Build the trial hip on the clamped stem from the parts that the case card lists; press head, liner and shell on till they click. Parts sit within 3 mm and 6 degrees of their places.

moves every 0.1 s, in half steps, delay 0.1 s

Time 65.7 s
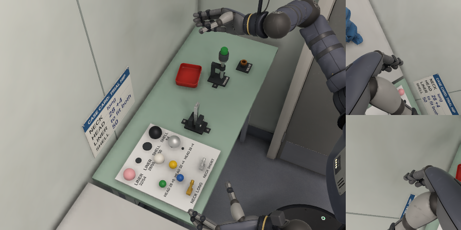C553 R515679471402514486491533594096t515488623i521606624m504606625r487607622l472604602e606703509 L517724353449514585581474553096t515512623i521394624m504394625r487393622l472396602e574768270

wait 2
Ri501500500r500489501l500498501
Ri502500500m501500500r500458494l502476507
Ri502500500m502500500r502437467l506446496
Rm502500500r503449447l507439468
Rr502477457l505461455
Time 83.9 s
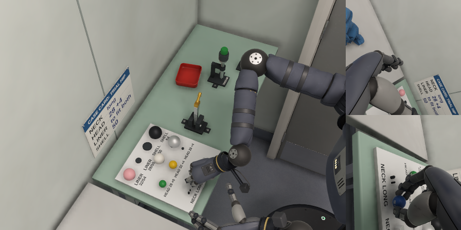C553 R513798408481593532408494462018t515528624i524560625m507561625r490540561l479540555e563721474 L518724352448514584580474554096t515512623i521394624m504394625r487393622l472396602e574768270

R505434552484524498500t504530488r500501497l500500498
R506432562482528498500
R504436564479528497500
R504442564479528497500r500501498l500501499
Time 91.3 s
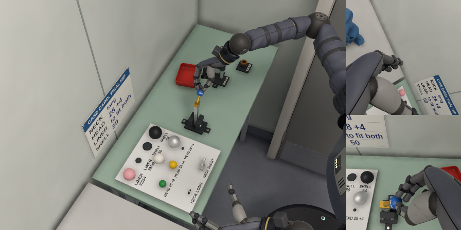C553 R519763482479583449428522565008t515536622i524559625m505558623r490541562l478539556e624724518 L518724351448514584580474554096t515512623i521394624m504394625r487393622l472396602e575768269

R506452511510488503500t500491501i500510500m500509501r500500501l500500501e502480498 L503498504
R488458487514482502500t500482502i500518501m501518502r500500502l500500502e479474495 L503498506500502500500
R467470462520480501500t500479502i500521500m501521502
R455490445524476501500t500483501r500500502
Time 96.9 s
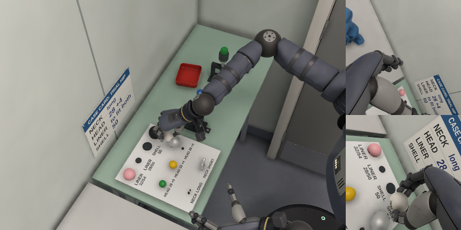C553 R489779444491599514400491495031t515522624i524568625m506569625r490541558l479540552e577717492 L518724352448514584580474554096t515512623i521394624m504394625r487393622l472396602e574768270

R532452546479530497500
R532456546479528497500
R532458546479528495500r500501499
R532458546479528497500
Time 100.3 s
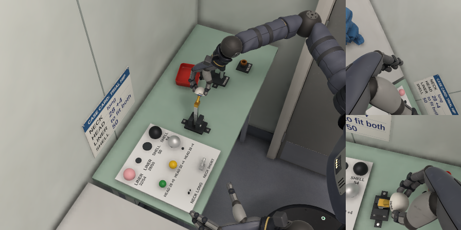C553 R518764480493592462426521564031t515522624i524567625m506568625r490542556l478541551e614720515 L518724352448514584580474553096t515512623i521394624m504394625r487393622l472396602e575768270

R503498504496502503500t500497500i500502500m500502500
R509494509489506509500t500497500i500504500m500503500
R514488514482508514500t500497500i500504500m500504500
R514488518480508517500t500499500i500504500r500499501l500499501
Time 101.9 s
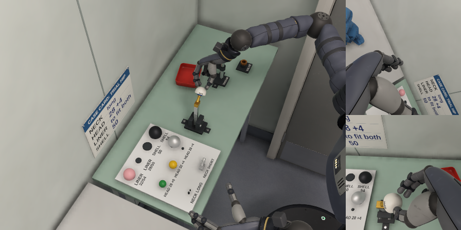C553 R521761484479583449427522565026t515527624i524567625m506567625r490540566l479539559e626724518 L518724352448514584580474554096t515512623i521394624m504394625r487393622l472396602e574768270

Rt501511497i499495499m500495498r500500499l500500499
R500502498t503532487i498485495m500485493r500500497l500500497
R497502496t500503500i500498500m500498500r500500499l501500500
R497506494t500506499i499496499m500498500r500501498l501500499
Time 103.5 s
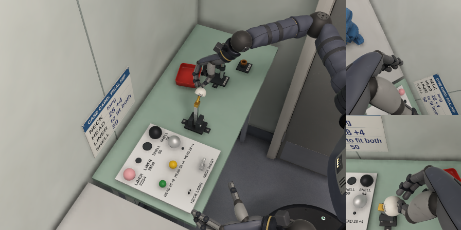C553 R519761483476582449428520566006t514542621i524563625m506563626r490540566l479539559e624724518 L519724353448514584581474553096t515512623i521394624m504394625r487393622l472396602e575768269

R499530480t504436497i500520500m500520500
R507514491t504434495i500521500m500521500
R508472517t501486497 L496500497
R513452524506494501500t498517503 L505496505
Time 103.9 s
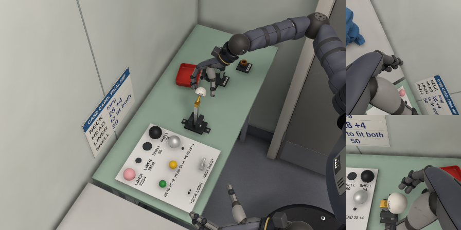C553 R519764481480583448427522565083t518484621i524582626m506582626r490540566l479539559e624725518 L517725351448514584580474554096t515512623i521394624m504394625r487393622l472396602e575768269

R506452515512486502500t497524505
R484460488518480502500e477476495 L499500504500502500500
R467468462522476501500t499507500
R461482451525474503500 L497504494500500500500
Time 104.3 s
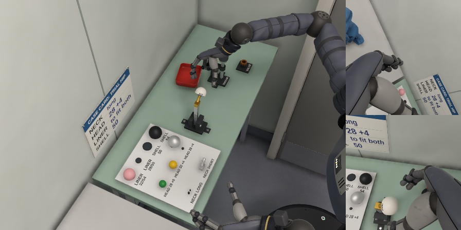C553 R520754484483587454421516560071t515502625i524588626m506589626r490540566l479539559e623722518 L518724353449514585581474553096t515512623i521394624m504394625r487393622l472396602e574768270

R463498450523474503500 L501502496
R466510454523472503500
R466518456523472503500 L502500500
R468524458523474505500
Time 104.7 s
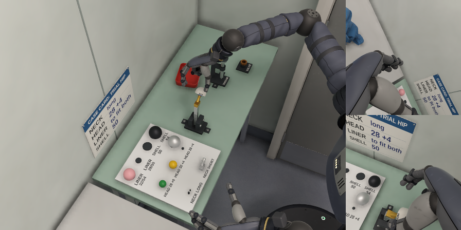C553 R512753474489594468410505544069t515505624i524588626m506589626r490540566l479539559e612717515 L518724352449514585581474553096t515512623i521394624m504394625r487393622l472396602e575768270

R473526461525474505500
R475530465525474503500
R476532467523474503500
R478534469523474503500
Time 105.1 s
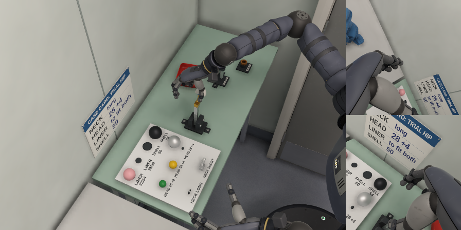C553 R506759466492598484403496525069t515505624i524588626m506589626r490540566l479539559e602716511 L518724352449514585581474553096t515512623i521394624m504394625r487393622l472396602e575768269

R480536468523474503500e470496484
R482538470523474503500
R482538472523472505500
R482542472525472503500
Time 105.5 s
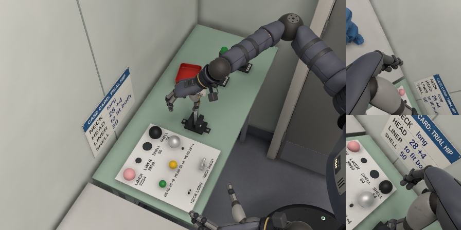C553 R501767460491600500400491504069t515505624i524588626m506589626r490540566l479539559e595716507 L518724352449514585581474553096t515512623i521394624m504394625r487393622l472396602e575768269

R482546474525474503500
R482548474523474503500
R485550476523474503500
R485552476523474505500
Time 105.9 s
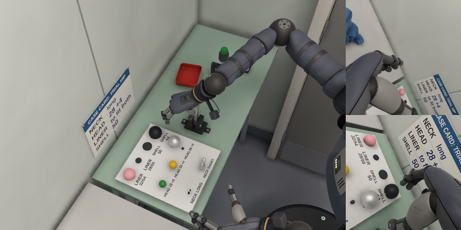C553 R496778454487598518403491478069t515505624i524588626m506589626r490540566l479539559e586719502 L518724352449514585581474553096t515512623i521394624m504394625r487393622l472396602e575768269

R487556477523474505500
R489556481521476503500
R490550485516480502500
R495540491510488501500
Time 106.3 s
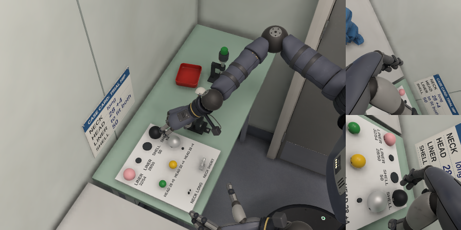C553 R494789450480594529408493461069t515505624i524588626m506589626r490540566l479539559e582722498 L518724352449514585581474553096t515512623i521394624m504394625r487393622l472396602e575768269

R497528496
hold
R500502500
hold
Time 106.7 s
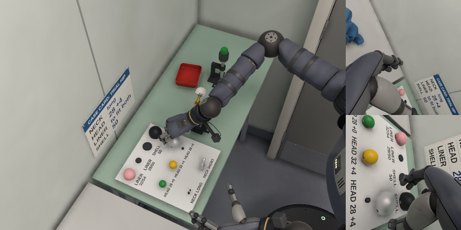C553 R493795449479592533410495456069t515505624i524588626m506589626r490540566l479539559e580725497 L518724352449514585581474553096t515512623i521394624m504394625r487393622l472396602e575768269

hold
R502510500t500505500i500496500m500495500
R502520500
R500526500t500505500i500495500m500495500
R500528500500500502500t500505500i500495500m500495500e496508497
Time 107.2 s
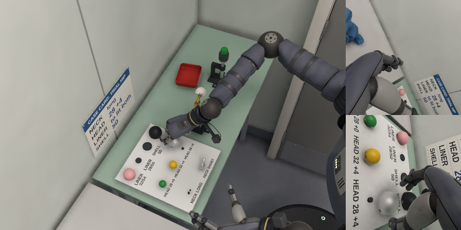C553 R493797449479592532410495456062t515508624i524586626m506585626r490540566l479539559e580726497 L518724352449514585581474553096t515512623i521394624m504394625r487393622l472396602e575768269

R500526500t500505500i500495500m500495500e496510497
R502522502t500504500i500495500m500494500e495510495
R502516502t500504500i500495500m500494500e498508498
R500508500t500504500i500495500m500494500e498506498
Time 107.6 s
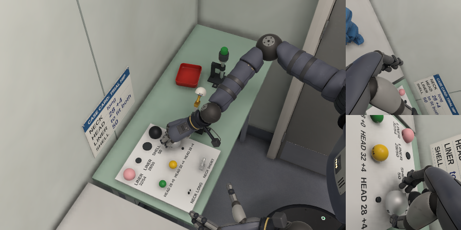C553 R493803449478592533410494456051t515514624i524580626m506579626r490540566l479539559e579728496 L518724352449514585581474553096t515512623i521394624m504394625r487393622l472396602e575768269

Rt500504500i500495500m500494500e498504498
Rt500504500i500495500m500494500
Rt500499500i500495500m500500499
Ri500497500
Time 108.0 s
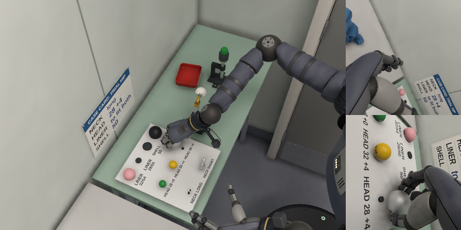C553 R493804449478592533410494456043t515516624i524574626m506574626r490540566l479539559e579729496 L518724352449514585581474553096t515512623i521394624m504394625r487393622l472396602e575768269

Rt500510499i499496499m500494498r500500499l500500499
Rt502522496i499492498m500489497r500500497l500500497
Rt502529493i499489497m500486496
R500490500500502500500i499488497r500500497l501501497
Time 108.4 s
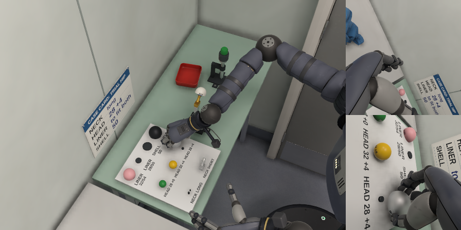C553 R493804449478592533410494456041t515516624i523572625m506572625r490540565l479539558e579729496 L518724352449514585581474553096t515512623i521394624m504394625r487393622l472396602e575768269

R500476502498504500500i499487497m500486496r500500497l501501498
R503456506494510499500t502526494l501501498
R505440509488518498500r500500497l500500498
R510430515481524496500
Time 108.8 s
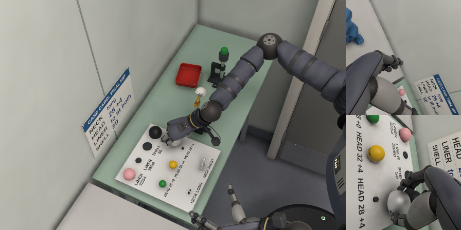C553 R493799450480593531409494460039t515518624i524572625m507572625r490540561l479540555e580727497 L518724352449514585581474553096t515512623i521394624m504394625r487393622l472396602e575768269

R513428519479528497500i498488497r500501497l500500498
R513430523479530497500
R515434522481528496500
R515438524481528496500r499501498l500501499
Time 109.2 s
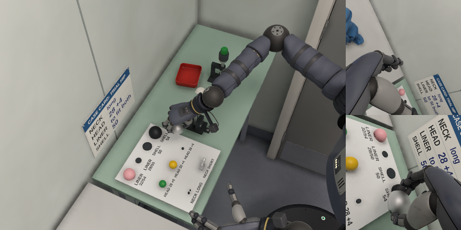C553 R496784453487597520402491480039t515518624i524572625m507572625r491541558l479540553e585721501 L518724352449514585581474553096t515512623i521394624m504394625r487393622l472396602e575768269

R516440526479530497500
R518442526479530497500
R520446528479528497500
R520448530479528497500t503527493m499486495r500502499l500501499
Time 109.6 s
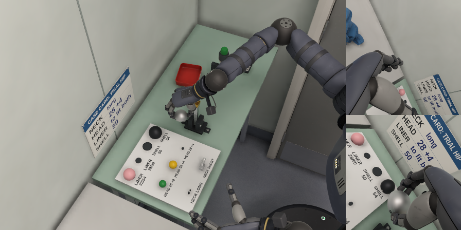C553 R500770458493599507400492504039t515518624i524572625m507572625r490542556l478541552e591717504 L518724352449514585581474553096t515512623i521394624m504394625r487393622l472396602e575768269

R520450532479528497500e528482512
R523450533479530497500
R525452535479530497500
R527456539479528497500
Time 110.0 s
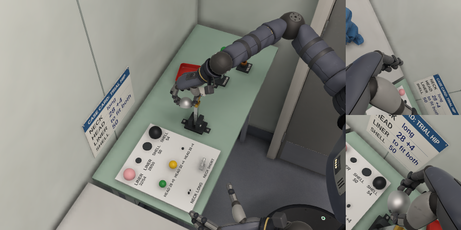C553 R504759465495600492404497527039t516518624i524572625m506572625r490543556l478542551e598714508 L518724352449514585581474553096t515512623i521394624m504394625r487393622l472396602e575768269

R530460543479528497500
R535466548479528497500
R539476551479528497500
R542492557479530497500
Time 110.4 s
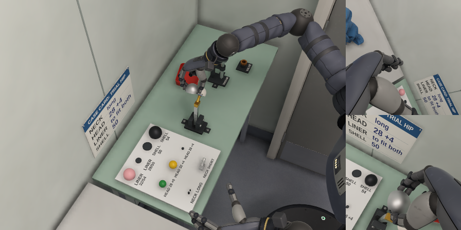C553 R511750473494597478412505547039t516518624i524572625m506572625r490543556l478542551e606714512 L518724352449514585581474553096t515512623i521394624m504394625r487393622l472396602e575768269

R542510557481528494500
R536530548483524496500
R526544533486520498500
R512540515492512497500
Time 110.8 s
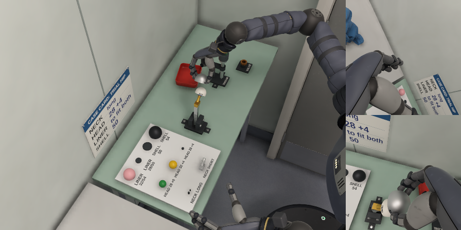C553 R520752485490593465424515563039t516518624i524572625m506572625r490543556l478542551e617719516 L518724352449514585581474553096t515512623i521394624m504394625r487393622l472396602e575768269

R502528500498504498500
R499514494
hold
hold
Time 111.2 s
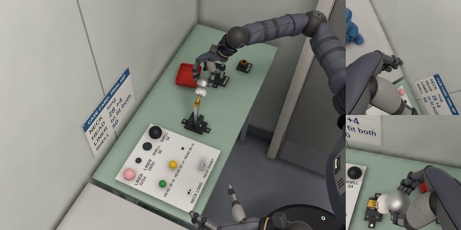C553 R521758486489592462427519566039t516518624i524572625m506572625r490543556l478542551e620721517 L518724352449514585581474553096t515512623i521394624m504394625r487393622l472396602e575768269

R500500502
hold
R497506494
R494510489500502498500t501526493
